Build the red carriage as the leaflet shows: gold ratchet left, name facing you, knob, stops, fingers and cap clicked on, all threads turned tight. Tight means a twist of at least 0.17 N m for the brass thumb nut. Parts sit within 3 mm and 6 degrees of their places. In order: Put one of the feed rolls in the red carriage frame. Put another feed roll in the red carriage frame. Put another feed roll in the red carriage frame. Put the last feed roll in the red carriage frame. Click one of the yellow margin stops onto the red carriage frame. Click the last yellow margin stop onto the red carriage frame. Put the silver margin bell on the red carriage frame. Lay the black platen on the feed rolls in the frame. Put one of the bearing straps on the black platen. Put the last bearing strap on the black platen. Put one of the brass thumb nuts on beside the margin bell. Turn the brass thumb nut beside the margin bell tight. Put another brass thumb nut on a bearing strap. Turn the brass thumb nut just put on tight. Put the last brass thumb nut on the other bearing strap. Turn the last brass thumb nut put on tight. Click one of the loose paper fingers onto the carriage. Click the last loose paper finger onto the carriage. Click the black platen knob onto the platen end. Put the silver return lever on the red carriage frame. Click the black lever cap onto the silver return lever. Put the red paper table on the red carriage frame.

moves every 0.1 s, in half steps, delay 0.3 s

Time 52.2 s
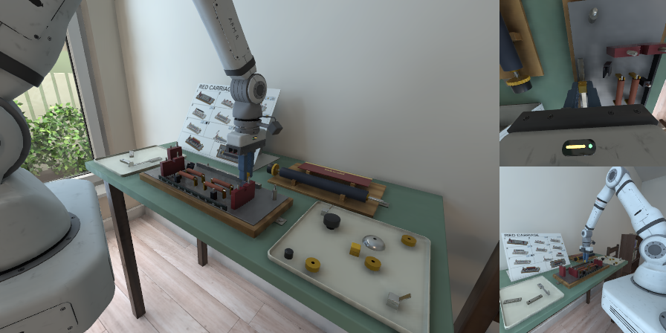C522 R502568399500600500441500419016e461435358

R500500500
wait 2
R500484500
R504466495
R519450479500498500500
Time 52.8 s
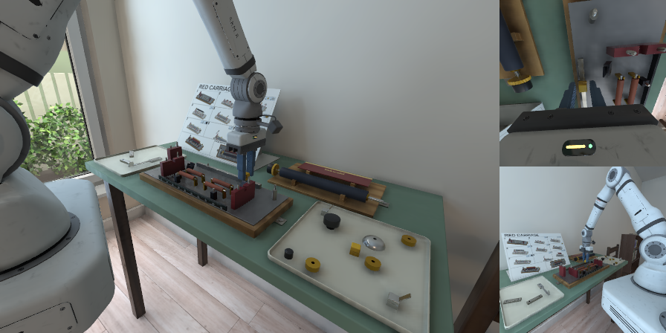C522 R502567399500600500441500419026e461435358

R535450458500496500500
R554460440500494500500
R563474428500494500500
R571484421499494502500
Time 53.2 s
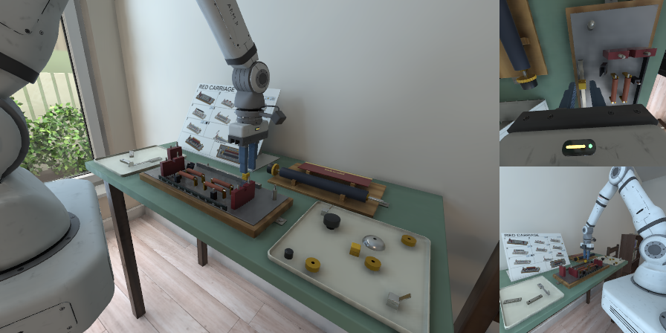C522 R505559396500600500442500419026e459431352

R572490419499494502503
R572494419500494500500
R572498419498494499500
R572500419498494499500
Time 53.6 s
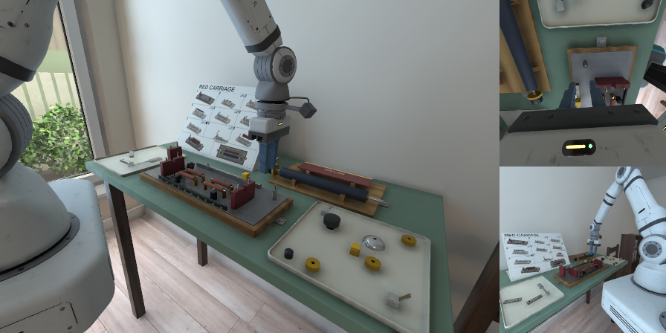C522 R519555380499600500446500416026e463431344

R572502419498494499500
R571506418
R571510418500496500500
R571516421500494500500
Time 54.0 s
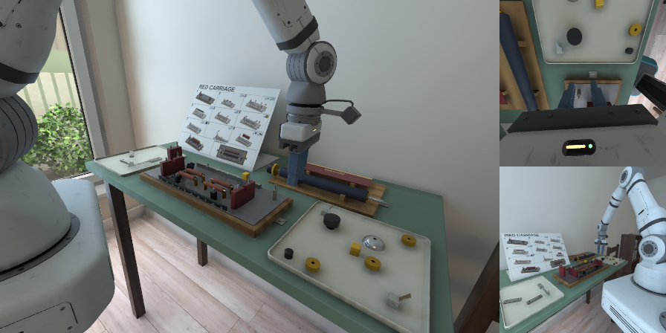C522 R533555364499600500449500414029e470432338

R569526424498494499500
R560540432498494499500
R551550443498494499500
R532550464
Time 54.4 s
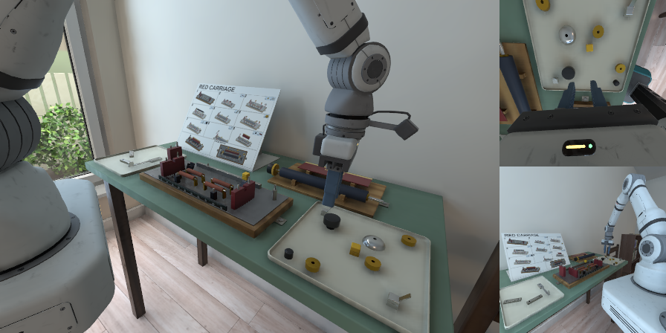C522 R547558348499600500452500412029e479437332

R516542482500498500500
R504524495
hold
hold
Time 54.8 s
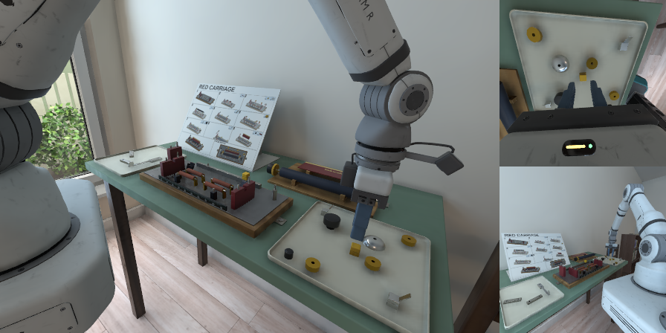C522 R554568340499600500455500411029e488444329

hold
R500500500
R500506500
R500516500500504500500
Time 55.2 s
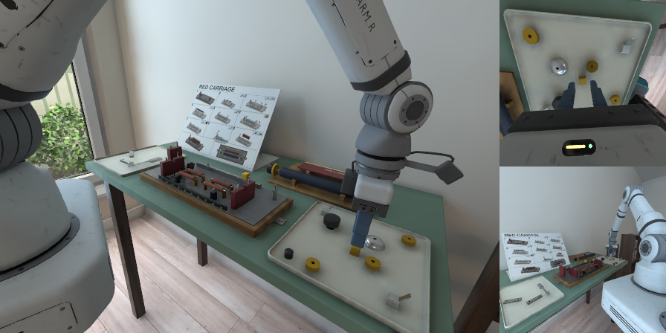C522 R554569340499600500455500411029e489445329

R500524500
R500526500
R500524500
R500522500
R500516500
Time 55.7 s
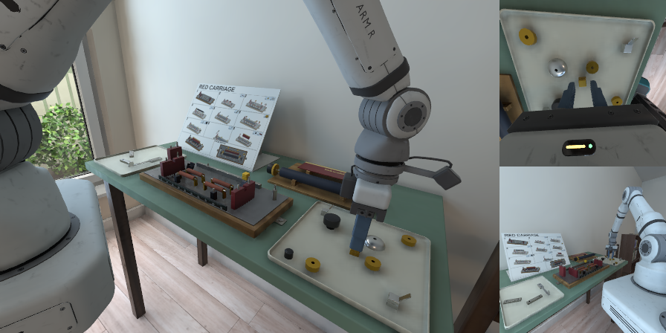C522 R554572340499600500453500412029e491447329

hold
hold
R500500500501502498471
hold
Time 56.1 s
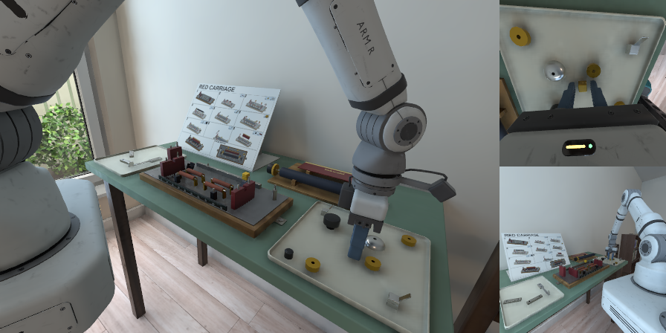C522 R554576340499600500453500412029e492448329

R500500500500500500500
hold
hold
hold
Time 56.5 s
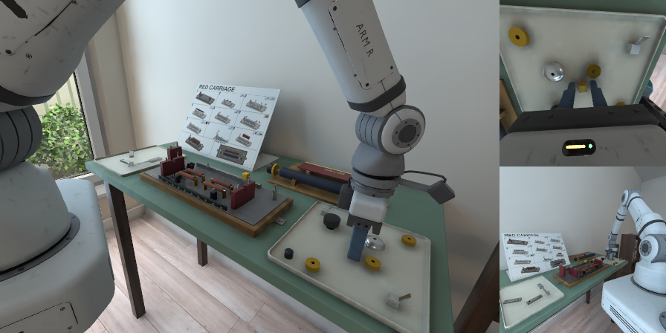C522 R554576340499600501453500412025e492448329

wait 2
R498482499500498500500
R496460502500494500500
R483438515500484500500
R467430533500474500500
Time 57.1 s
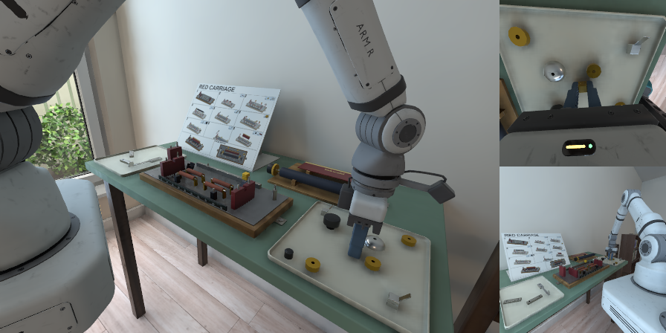C522 R554576340499600500453500412016e492448329

R447436553500466500500
R433448564500464500500
R424462573500464500500
R421472576499464502500
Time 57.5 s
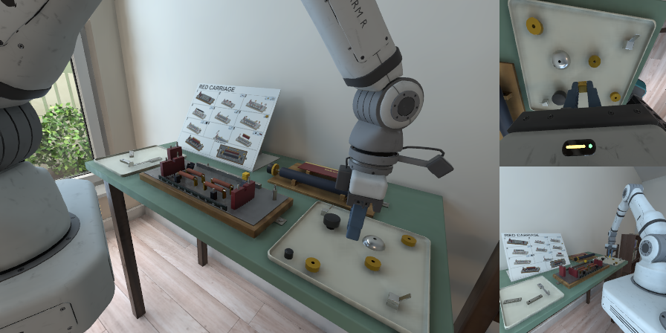C522 R550564344499600500465500406016e482440331

R420482577499462502500
R419488579502462501500
R419490579502464501500
R419492579502464501500
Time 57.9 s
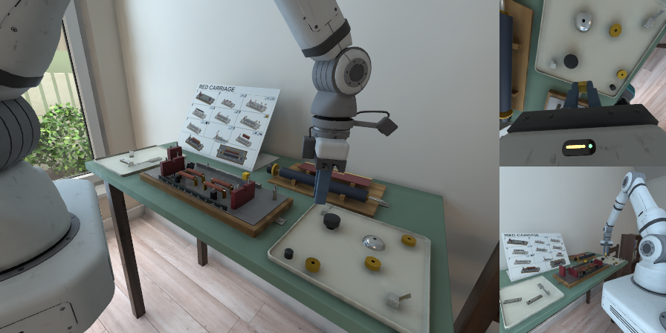C522 R535557359499600499490499401016e471433337

R421496580500464500500
R421500580500462500500
R419500579502462501500
R420500577502462501500
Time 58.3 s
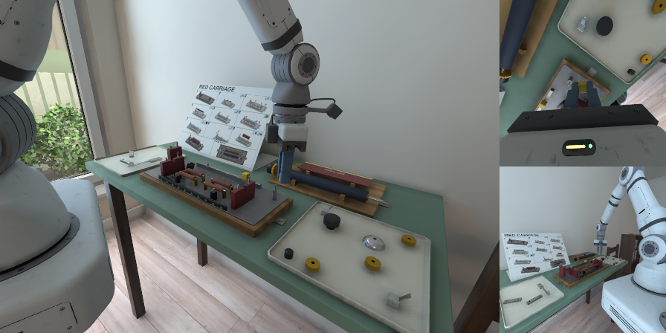C522 R519555375499600500516500401016e462429343

R420502577502464501500
R419502579500464500500
R419504579499464502500
R419506579500464503500
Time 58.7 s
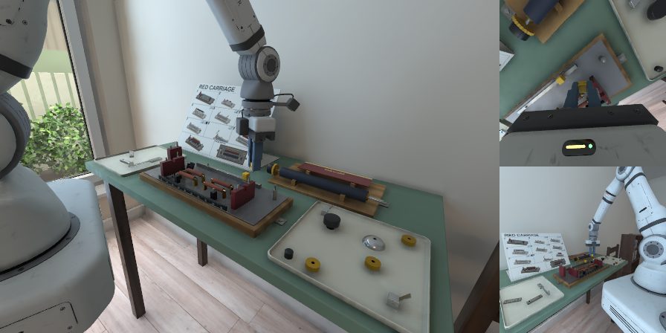C522 R503555391500600499541500409016e454428349

R422510579502462501500
R423514577502464501500
R427518572502466501500
R437524562502470501500
